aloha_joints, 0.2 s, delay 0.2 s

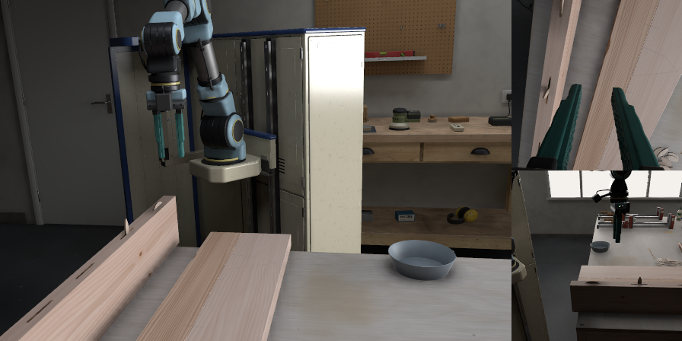R joints 61 17 21 95 -6 69 -3, 518 -474 296, 0 1 -100, 58 82 0, 32. Torso joints 737. Camera 1518 -928 531, -80 54 -25, 57 82 -4
[1.064, 0.298, 0.373, 1.659, -0.110, 1.208, -0.051, 0.40, 0.737]

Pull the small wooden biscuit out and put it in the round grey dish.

[1.085, 0.484, 0.300, 1.483, -0.147, 1.195, -0.037, 0.35, 0.737]
